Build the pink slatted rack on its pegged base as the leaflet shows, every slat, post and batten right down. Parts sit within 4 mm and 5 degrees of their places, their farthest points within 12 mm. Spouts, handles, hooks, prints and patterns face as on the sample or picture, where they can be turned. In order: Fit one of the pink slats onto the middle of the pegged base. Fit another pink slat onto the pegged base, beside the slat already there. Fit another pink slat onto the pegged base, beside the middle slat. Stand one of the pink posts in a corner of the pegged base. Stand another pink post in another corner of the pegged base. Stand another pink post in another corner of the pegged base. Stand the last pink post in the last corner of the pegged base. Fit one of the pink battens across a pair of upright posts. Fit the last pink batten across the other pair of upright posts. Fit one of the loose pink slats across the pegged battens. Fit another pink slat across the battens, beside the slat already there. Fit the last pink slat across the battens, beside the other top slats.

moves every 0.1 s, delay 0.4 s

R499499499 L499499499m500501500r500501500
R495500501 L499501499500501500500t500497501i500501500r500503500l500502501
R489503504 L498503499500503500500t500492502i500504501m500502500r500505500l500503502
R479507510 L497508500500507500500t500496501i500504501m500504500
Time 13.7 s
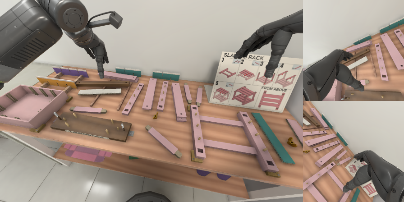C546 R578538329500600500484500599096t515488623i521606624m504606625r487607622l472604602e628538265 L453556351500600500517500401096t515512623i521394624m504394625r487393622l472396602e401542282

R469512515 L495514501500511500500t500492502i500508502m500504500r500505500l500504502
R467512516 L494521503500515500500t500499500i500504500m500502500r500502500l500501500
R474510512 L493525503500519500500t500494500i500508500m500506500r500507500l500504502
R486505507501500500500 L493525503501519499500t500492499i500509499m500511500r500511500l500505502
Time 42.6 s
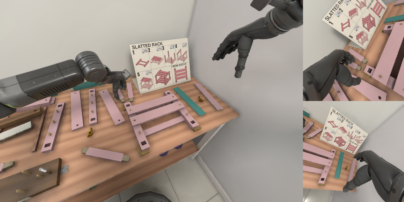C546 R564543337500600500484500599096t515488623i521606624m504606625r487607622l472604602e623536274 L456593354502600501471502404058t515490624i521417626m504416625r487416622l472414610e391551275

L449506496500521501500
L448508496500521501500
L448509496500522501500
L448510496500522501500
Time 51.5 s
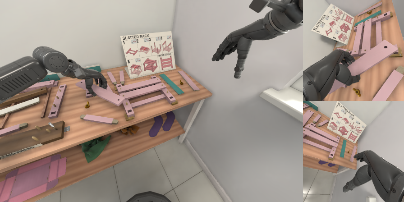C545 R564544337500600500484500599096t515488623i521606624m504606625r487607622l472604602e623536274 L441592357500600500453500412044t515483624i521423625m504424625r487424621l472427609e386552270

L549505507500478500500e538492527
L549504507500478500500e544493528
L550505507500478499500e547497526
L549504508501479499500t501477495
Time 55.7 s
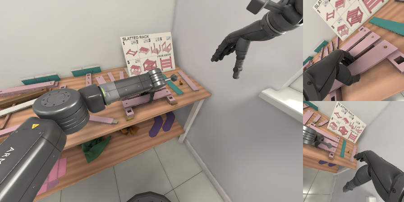C545 R563544338500600500484500599096t515488623i521606624m504606625r487607622l472604602e622536275 L498611368499600503538503408044t516482624i521423625m504423625r487423621l472427609e444558297

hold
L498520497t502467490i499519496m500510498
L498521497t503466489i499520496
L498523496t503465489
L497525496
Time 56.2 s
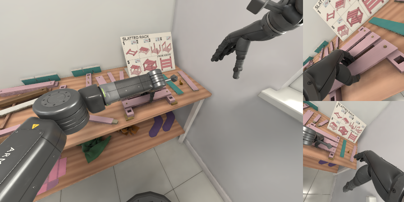C545 R563544338500600500484500599096t515488623i521606624m504606625r487607622l472604602e622536275 L498611368499600503538503407043t516481624i521423625m504423625r487423621l472427609e443558297

hold
Lr500504500
hold
hold
hold
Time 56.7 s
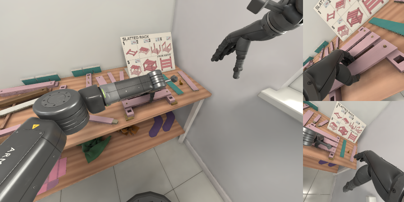C545 R563544338500600501484499599096t515488623i521606624m504606625r487607622l472604602e622536276 L498611368499600504538504407043t516480624i521422625m504422624r487422621l472427609e443559297

L498515498497500499500
L499507498498500500500t502475494i500516498m501509499r500503500
L499503498499500500500t500491499i500506500m500503500r500501500
L499501498t500501500i499500500m500500499r500499500l500499500
L499500497500500499500t500501500i500499500m500499499r500499500l500498500
Lt500502500i500499500m500498500r500498500l500497500
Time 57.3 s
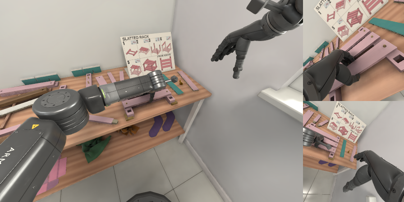C545 R563544337500600500484500599096t515488623i521606624m504606625r487607622l472604602e622536275 L499610367498600504537504407044t516480624i521421626m504422625r487422622l472427609e443558296

L499499497t500502500i500498500m500497500r500498500l500497500
L499498498t500507500i500496500m500494500r500495500l500493500
L499495498t499507500m500493500l501493500
L498491498t499505500m500494500r500498500
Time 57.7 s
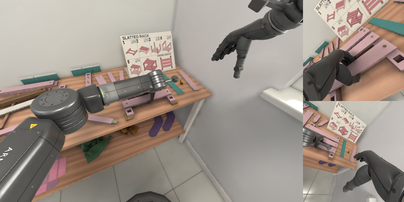C545 R563544337500600500484500599096t515488623i521606624m504606625r487607622l472604602e622536274 L499610366499600504537504407048t516482624i521418626m504420625r487420622l472425609e442558295

L493485496500501499500i500501500r500501500l500496500
L485481492500504499500t500495501m500502501r501503500l500503500
L471480485499507498500t500494501i500507500m500509501r501505500e458489496
L458482479499511496500i500511499m500512500r500505500l500504500e440491490
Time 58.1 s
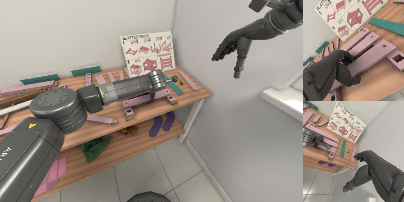C545 R563544337500600500484500599096t515488623i521606624m504606625r487607622l472604602e622536274 L499609365499600504537504407060t515489624i521415626m504413625r487416622l473418609e442557295

L449484476499513495500t500496500i500504500m500510500r500505500l500504500e430495482
L445487475499515495500t500496500i500504500r500505500e428499474
L443490474499517495500t500498500i500502500m500501500r500504500e429502467
L443493475499518494500t500491498i500508499m500502499e433504461
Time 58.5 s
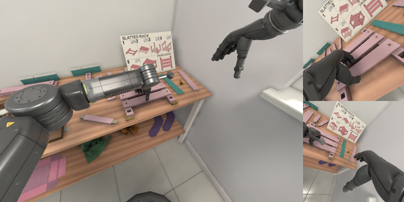C546 R563544337500600500484500599096t515488623i521606624m504606625r487607622l472604602e622536274 L489601360502600504529503404048t515484625i521422626m504421626r488420622l473420609e426553293

L443496476499518494500t500498500i500502500m500501500e439506456
L442498477499516495500t500501500i500499500e446506453
L442503476499513496500e454507453
L444507475499509497500e460507452
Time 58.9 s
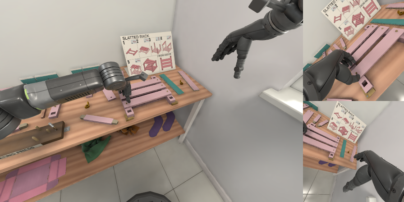C545 R564544337500600500484500599096t515488623i521606624m504606625r487607622l472604602e623536274 L468597351510600502507501400038t515479624i521427625m504426625r488425622l473424609e398553281

L447511475499506498500e467506453
L450511476499504498500
L459515480499503499500
L470517485
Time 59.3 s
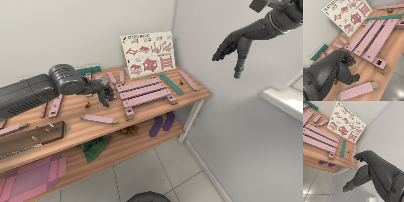C545 R564543337500600500484500599096t515488623i521606624m504606625r487607622l472604602e623536274 L445598342515599498489500401039t515480624i521426625m504427625r488426622l473424609e379556262

L484515492500501500500
L494510497
L499506499
hold
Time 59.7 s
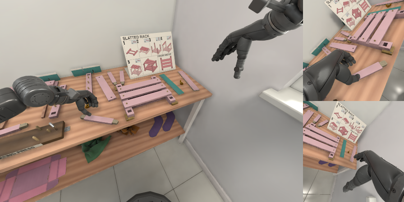C545 R564544337500600500484500599096t515488623i521606624m504606625r487607622l472604602e623536274 L429604334517599497484500401039t515480624i521426625m504427625r488426622l473424609e370558248

hold
hold
L500503500
L500507500
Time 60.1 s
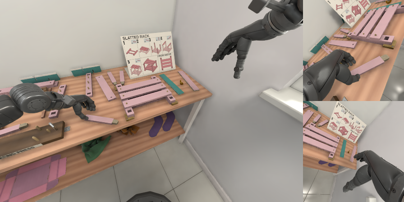C545 R564544337500600500484500599096t515488623i521606624m504606625r487607622l472604602e623536274 L427607333517599497484500401039t515480624i521426625m504427625r488426622l473424609e370559246

L501513500
L501517500
L500517500
L500514499t500497500i500503500m500502500r500503500l500502500
L500510499t500496500i500502500l500503500
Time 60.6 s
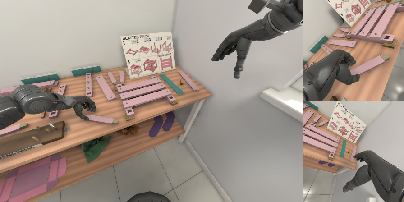C545 R564544337500600500484500599096t515488623i521606624m504606625r487607622l472604602e623536274 L427610334517599497484500401039t515480624i521426625m504427625r488426622l473424609e370561246

L500507499t500498500r500502500l500501500
L500503499t500496499i500502499m500502499l500501500
Lt499500500i500501500m500501500
hold
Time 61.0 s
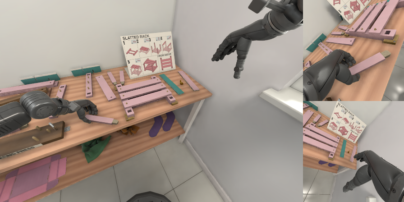C545 R564544337500600500484500599096t515488623i521606624m504606625r487607622l472604602e623536274 L427616334517599497484500401035t515478624i521428625m504428625r488428622l473425609e370563246

Lt500499501i500501501m500502501r500503500l500502500
Lt500496500i500504500m500504500r500505500l500505500
Lt500495500i500505500m500504500r500505500
Lt500495500i500506500m500505500r500505500l500505500
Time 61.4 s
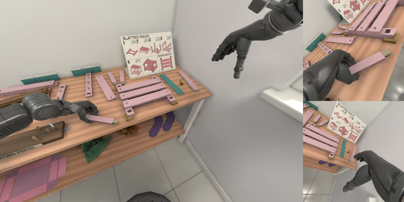C545 R564544337500600500484500599096t515488623i521606624m504606625r487607622l472604602e623536274 L427617334517599497484500401033t515477624i521429625m504429625r488428622l473426609e370563246

Lt500499500i500501500r500501500l500505500
Lt500495499i500503499m500501500r500501500
Lt501485496i500507498m500501499r500502499l500503500
Lt502477493i499511497m500504498r500503499
Lt502476492i499512496m500505498r500504499
